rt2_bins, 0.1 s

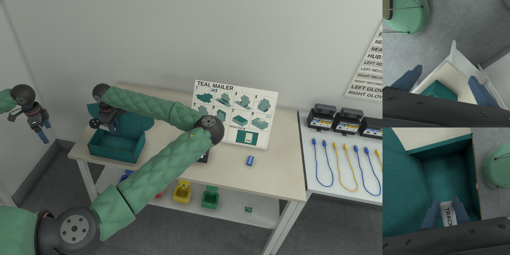R 662 -312 926, -4 -9 -99, -93 36 0, 29. L 635 -21 961, -7 -16 -99, 99 14 -9, 100. Base. Camera -365 -467 1891, 71 -15 -69, -17 -98 5

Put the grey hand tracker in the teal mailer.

0 129 129 111 118 131 127 211 128 128 128 128 128 128 23 128 128 128
